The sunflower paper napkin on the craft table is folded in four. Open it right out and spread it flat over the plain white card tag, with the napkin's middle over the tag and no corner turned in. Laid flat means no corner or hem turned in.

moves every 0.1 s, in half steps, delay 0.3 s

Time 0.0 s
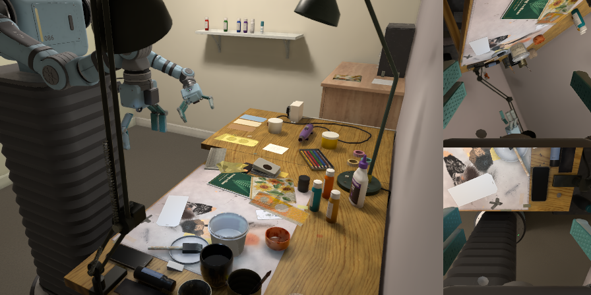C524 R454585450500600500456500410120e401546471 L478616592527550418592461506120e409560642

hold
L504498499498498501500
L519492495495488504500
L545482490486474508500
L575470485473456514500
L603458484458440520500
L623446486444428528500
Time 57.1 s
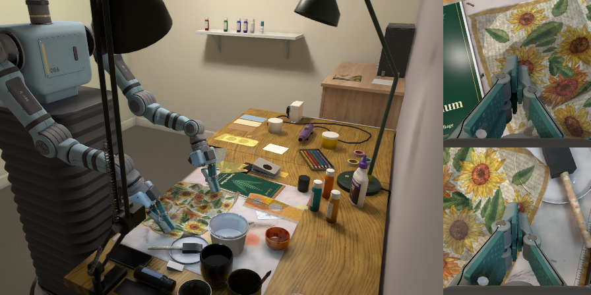C524 R463661460554583489480500402000e377602487 L496661517532583455428491431000e426598568

hold
hold
hold
hold
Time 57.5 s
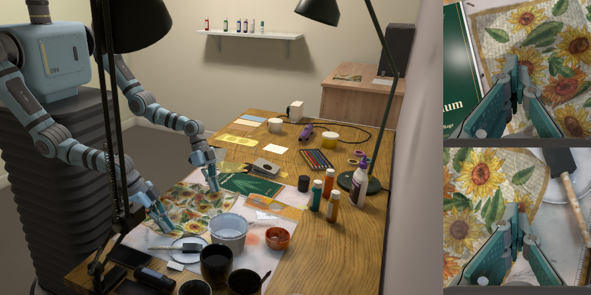C524 R463661460554583489480500402000e377602487 L496661517532583455428491431000e426598568

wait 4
R499500502 L499494502
R497488503 L497482503
R493472504 L488468503
R484462511502498499500 L475462507
R473470522504492499500 L453472517
R463484531506488500500 L434488523
R456494537510486499500 L424498525
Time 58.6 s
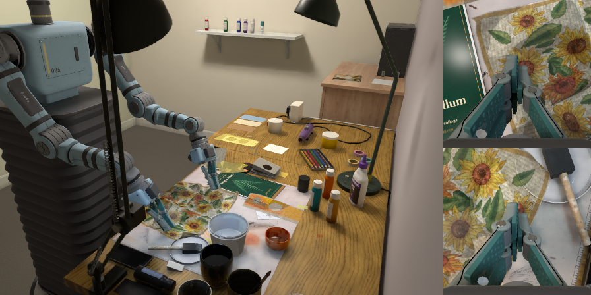C524 R462658460553584489480500402000e375604488 L496657517532584456428491431000e423600569

R454500538512484499500 L423502528501500502500
R451502541514482498500 L421502528
R454502542514482498500 L426504525
R456506537510484499500 L443512518
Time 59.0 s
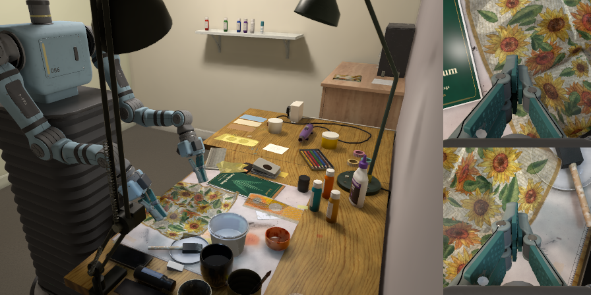C524 R455654466554584497487505401000e368607492 L483653522532584456428491431000e411608574

R463510531508488500500 L462520513
R478518519506492500500 L483528507
R490526509 L494532502
R497530503 L498528501
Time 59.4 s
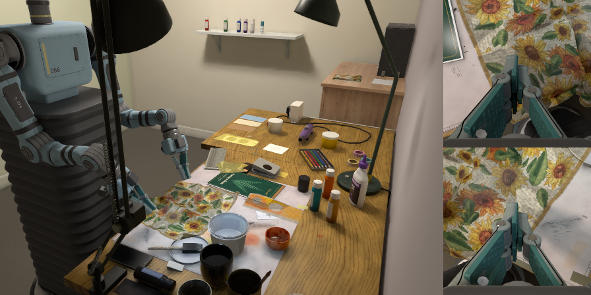C524 R445654475555583511499513401000e359611494 L468654527532584456429491431000e396612579

R501528502500500500500 L501522502
R500518500
R498510499498500501500 L500506506
R498508494496502501500 L504506507
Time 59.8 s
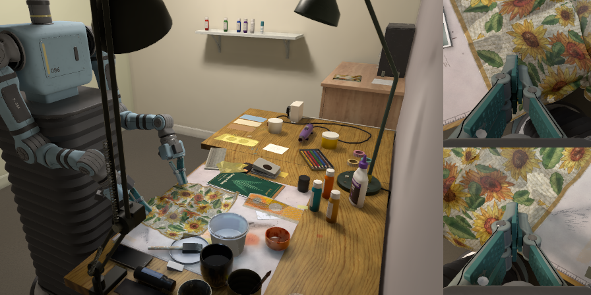C524 R442659477555582515503516401000e356612495 L466661528531584456428490431000e394613580

R497506490494504502500 L505506509
R496506485492504502500 L505506509
R495506481492504502500 L505506509
R495506481494504502500 L507506509
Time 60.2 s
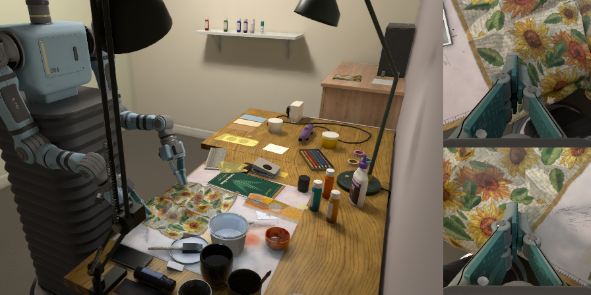C524 R441661477555582514502515401000e356612495 L466661529532584455428490431000e394613581

R495506481495504504500 L505506509
R495508483
R496508485
R497506490498500501500
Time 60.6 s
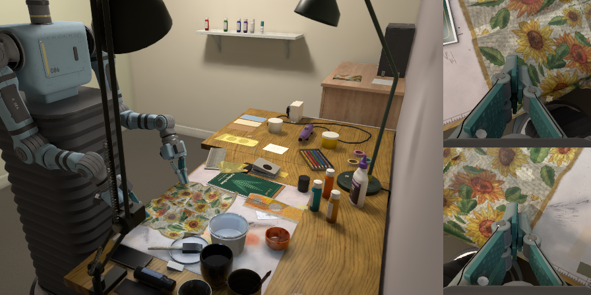C524 R440661474555583508499510401000e355612495 L467661530532584455428490431000e395613583

hold
hold
hold
hold
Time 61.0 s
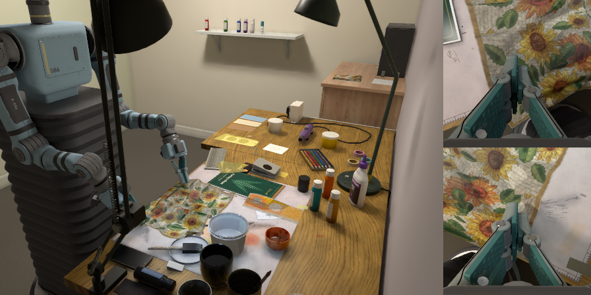C524 R439661471555584507498509400000e354612493 L467661531532584455428490431000e395613583

hold
hold
hold
hold
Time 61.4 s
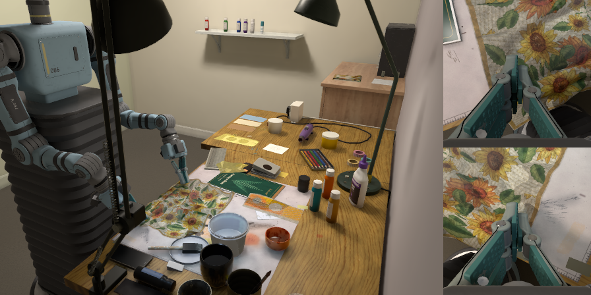C524 R439661471555583507498509400000e354612493 L467661531532584455428491431000e395613583

hold
hold
hold
hold
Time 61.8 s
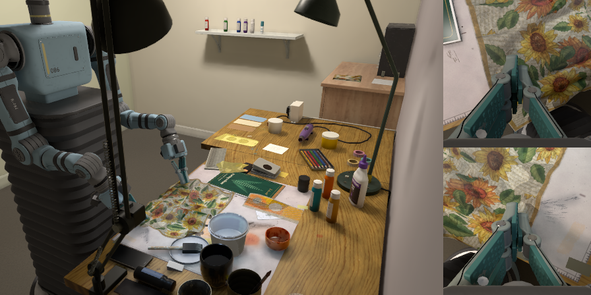C524 R439661471555583507498509400000e354612493 L467661531532584455428491431000e395613583

hold
R503494497 L504496499
R505480496 L505482496
R513460496 L510462493
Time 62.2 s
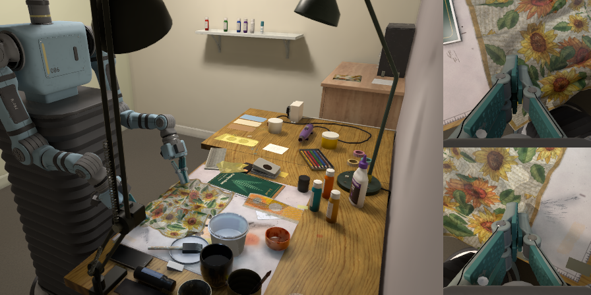C524 R439661471555583507498509400000e354612493 L467661531532584455428491431000e395613583

R521446494 L514450490
R545450490499504498500 L527454476499498498500
R570462484499508496500 L543462459499498496500
R586468480496510495500 L555470443498498494500
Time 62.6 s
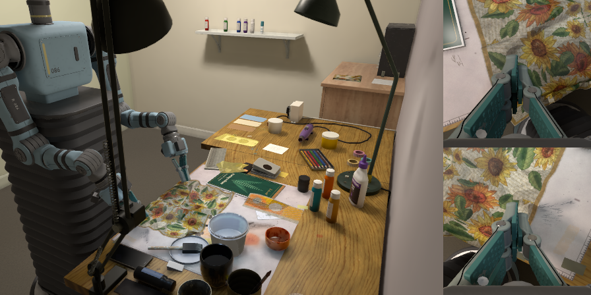C524 R441657470554584506498509400000e355612493 L468657531532584456428491431000e396613583

R594470478496512495500 L561476435498496494500
R595470478496512495500 L561476435498494494500
R592470481498512492500 L561474435498496492500
R586470480498510492500 L559472436498496492500
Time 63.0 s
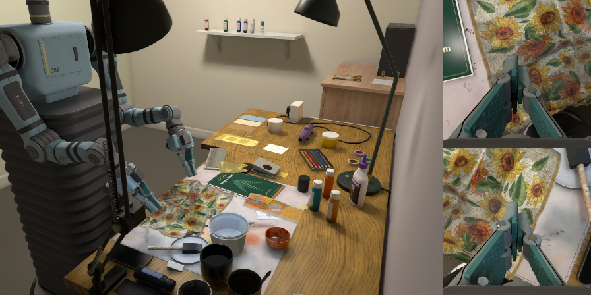C524 R454648467556583503494508400000e368607491 L477649523534583456429492430000e404610575

R580472482496510493500 L559472438498496492500
R561478487496508495500 L558474438500496492500
R537486492499504496500 L550480447500496494500
R517494495 L537484461498496494500
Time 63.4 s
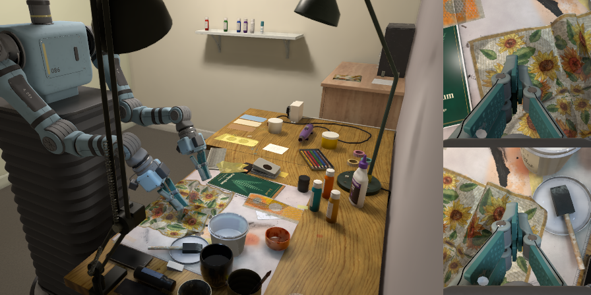C524 R474642463559581497486507401000e384597486 L490644508539581456431494428000e415602563

L522488475
R498498501 L509492489
hold
hold
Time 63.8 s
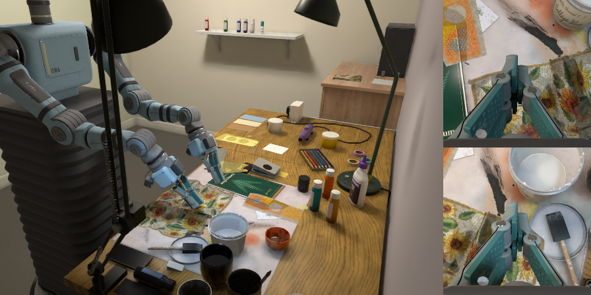C524 R484639461561579494483506402000e392589483 L501640497543580457433497426000e425591554

hold
R500502500 L502502499
R500512500e499512502 L500510500e500512500
R500526500e499530502 L500526500e498530501
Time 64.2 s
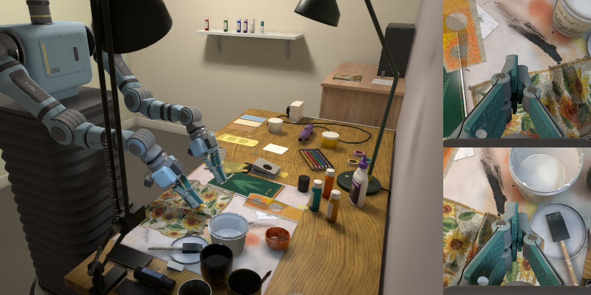C524 R484639461561579494483506402000e391590483 L502639495544579457433497426000e427589553

R500540500e499544502 L500542500e500544500
R500546500e501548502 L500548500e500548500
R500544500e501546502 L500544500e500546500
R500532500e501538502 L500532500e500538500
